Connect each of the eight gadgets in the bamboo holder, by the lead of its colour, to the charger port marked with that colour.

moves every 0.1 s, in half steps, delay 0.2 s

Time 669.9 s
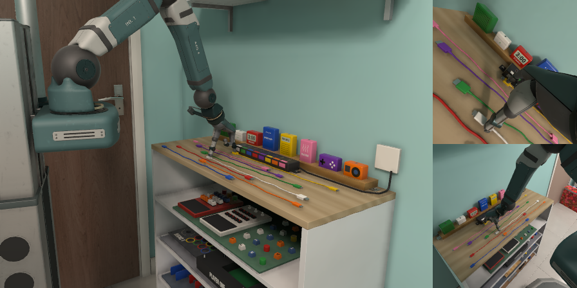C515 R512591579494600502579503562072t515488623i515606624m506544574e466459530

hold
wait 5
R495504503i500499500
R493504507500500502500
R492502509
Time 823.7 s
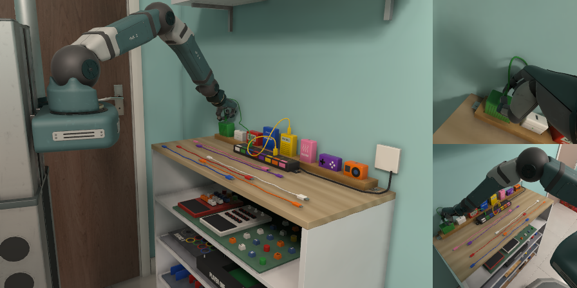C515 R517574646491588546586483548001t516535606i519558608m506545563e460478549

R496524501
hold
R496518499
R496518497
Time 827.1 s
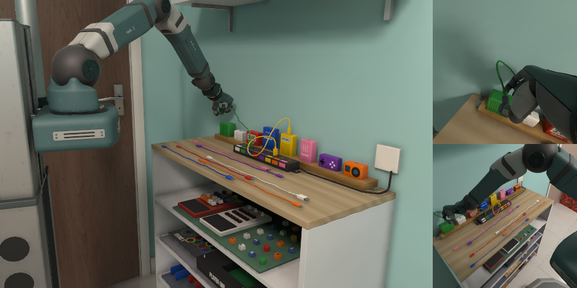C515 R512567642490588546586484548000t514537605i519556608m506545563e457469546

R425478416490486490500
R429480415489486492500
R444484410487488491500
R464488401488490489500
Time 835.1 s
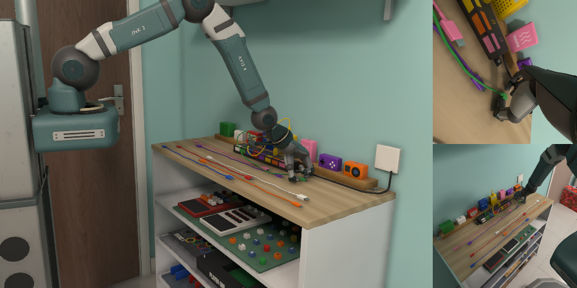C515 R569597512522593471581500559014t518527606i518568608m506544574e490472499

Ri501495500
Ri501495500
Rt500501500i501495500
Rt500503500i500495500
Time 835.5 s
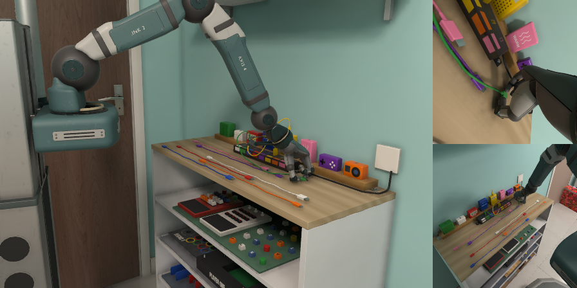C515 R569597512522593471581500559006t518531606i518561608m506544574e490472499

Rt500499500i500499500
Rt500502499i500498499m500500499
Rt501504497i501497497m500500497
Ri501496497
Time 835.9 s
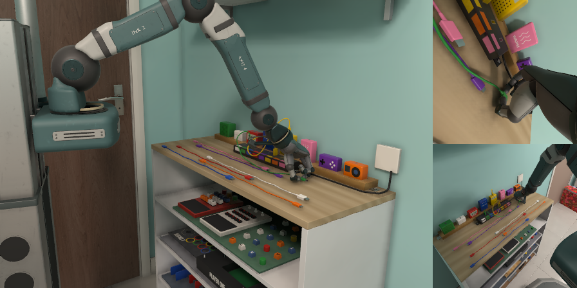C515 R569596512522593471581500559004t518532606i518558608m506544574e490472499

Rt500505498i501494497m500500497
Rt499502500i500496499m500500497
Rt499501500i500497499m500500497
Rm500500497
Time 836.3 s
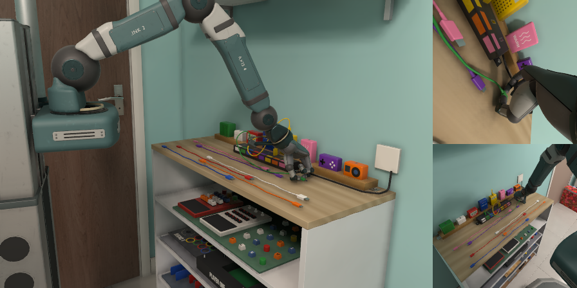C515 R569597512521593471581500559002t518534605i519558607m507544571e490472499

R500498500m500500497
R500490498
R495482493502504500500
R483486480509514504500
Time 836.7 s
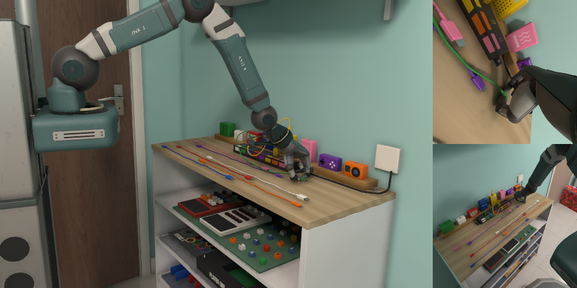C515 R569596512521593471581500559002t518534606i518558608m507544567e490471499

R474494468515524507500
R469498461517528509500
R469500459517530509500
R469502461517530509500
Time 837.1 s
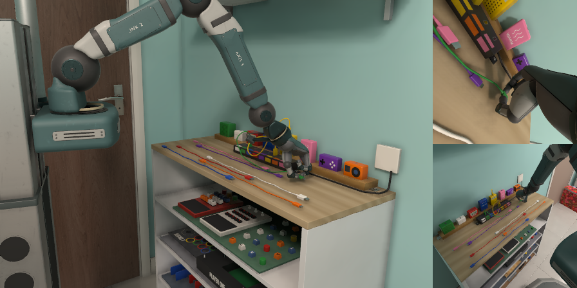C515 R565594508515596476587499549002t518534606i518558608m507544566e488467495

R472504464515528507500
R482510476509518504500
R492518490504508503500
R499514496
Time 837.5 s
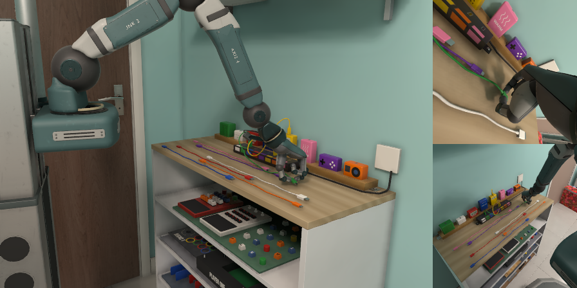C515 R559595500505599485595499530002t518534606i518558608m507544566e487465492

hold
hold
hold
hold
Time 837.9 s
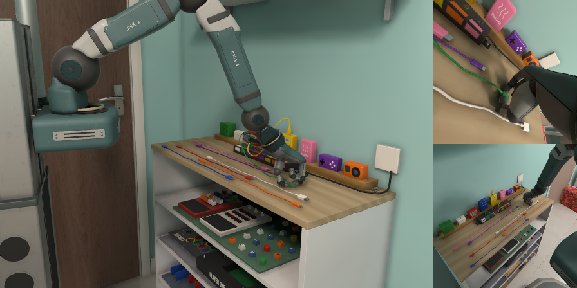C515 R558597500504599486596500528002t518534606i518558608m507544566e488466491

Ri501498499
Rt499500500i500499500
Rt500498500i500502500
Rt500495500i499504500
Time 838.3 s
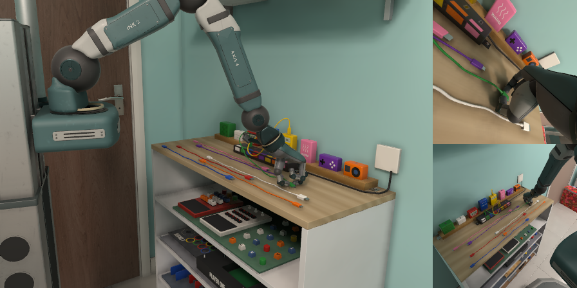C515 R558597500504599486596500528002t518534606i519558608m507544566e488466491

Ri499504500
Ri499504500m500500501
Rt500500501m500500504
Rm500500505
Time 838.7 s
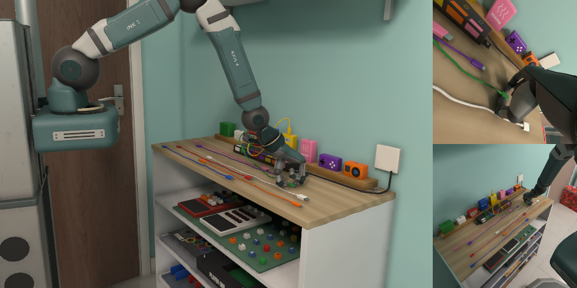C515 R558597500504599486596500528008t518530606i518562608m507544566e488467491

Rm500500505
Rm500500504
hold
hold
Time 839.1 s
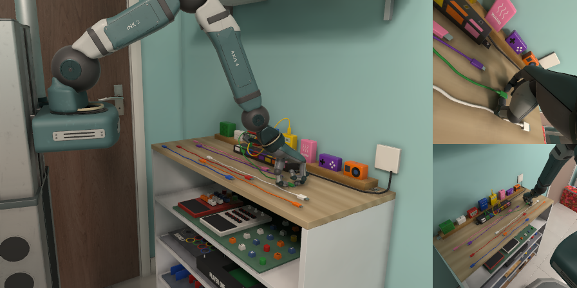C515 R558597500504599486596500528009t518530607i518564608m507544571e488467491

hold
R500490500
R500480500
R500472500498498500500m500500501
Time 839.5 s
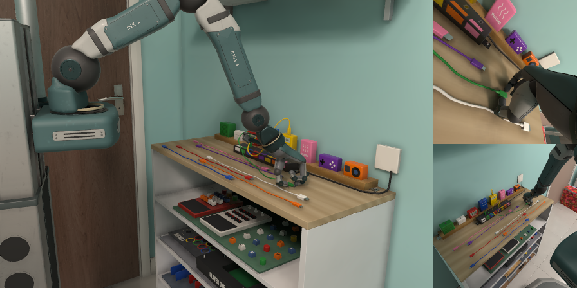C515 R558597500504599486596500528009t518530607i518564608m507544573e488466491

R500466500496496499500
R500456498492488498500
R501450496487484495500
R501466496491488496500
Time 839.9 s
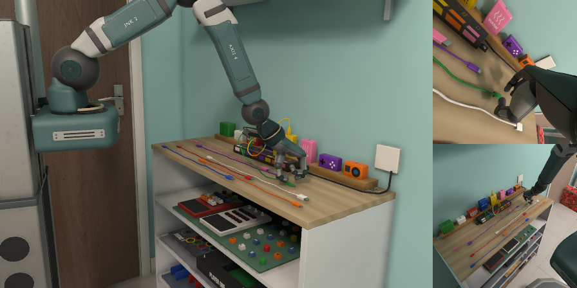C515 R558590499505599484595500531009t518530607i518564608m507543574e484461491

hold
hold
hold
hold
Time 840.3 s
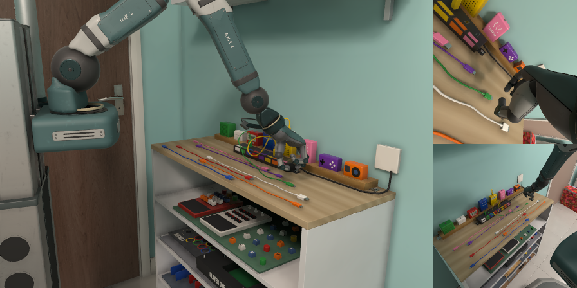C515 R558584499509597479593500537009t518530607i518564608m507543574e482458491

R500456500t500499500i500501500
R500414500
R493398495502502500500
R485404483502506500500
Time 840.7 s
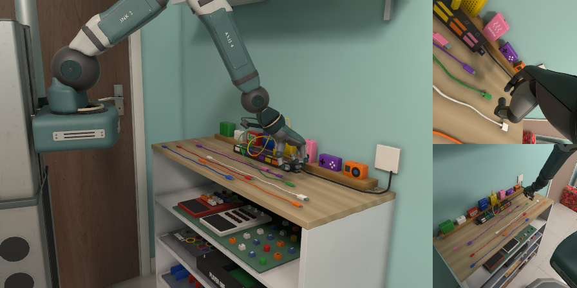C515 R559578499509597479593500537009t518530607i518564608m507543574e477452491

R471422462506516501500
R454442444510524502500
R444464432511530504500
R441478427511532504500
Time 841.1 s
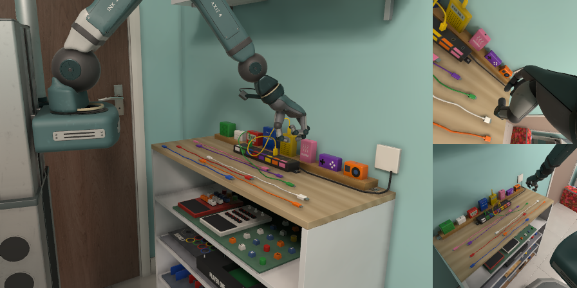C515 R554560493507598482596499530010t518529607i518565608m507543574e463441487

R441486425512534502500
R441488425512534500500
R443488426510534502500
R443488428510532502500
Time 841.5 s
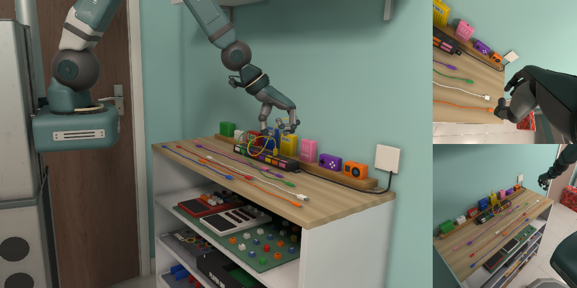C515 R541555479502600490600499506010t518529607i518565608m507543574e453435482

R444488430510532500500
R448488435510532500500
R468492457506520501500
R487498481
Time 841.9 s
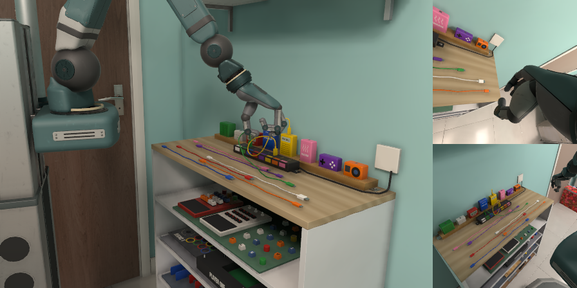C515 R529552465501600498598499481010t518529607i518565608m507543574e443432479

hold
hold
R500500498500500500500
hold
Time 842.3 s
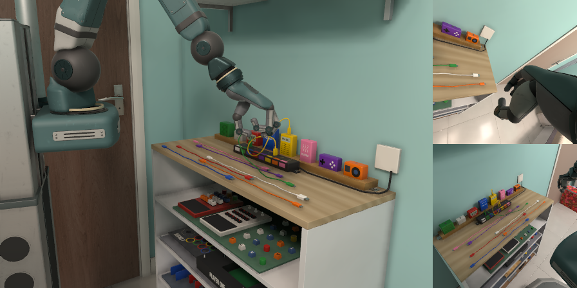C515 R526552461500600500597500476010t518529607i518565608m507543574e442432479

B496500500
B483500500
B467500500
B456500500
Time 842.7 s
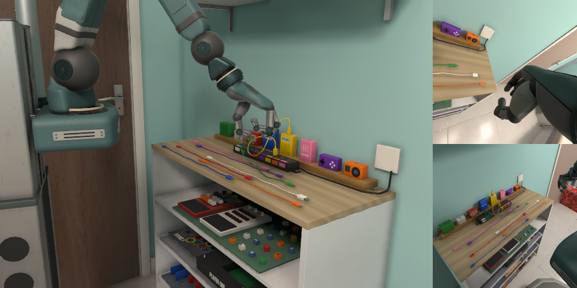C515 R525552461500600500597500476010t518529607i518565608m507543574e440432478

B453500500
B458500500
B470500500
B486500501
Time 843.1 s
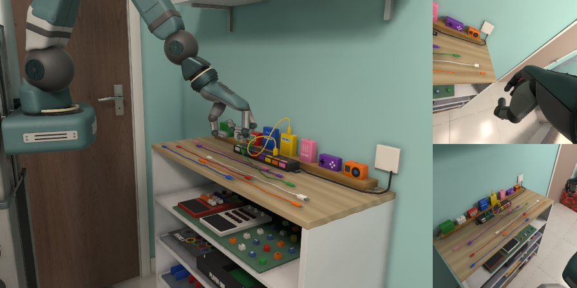C515 R507552455500600500597500476010t518529607i518565608m507543574e422432472

B498500506
B502500515
B501500527
R496498499 B500500538
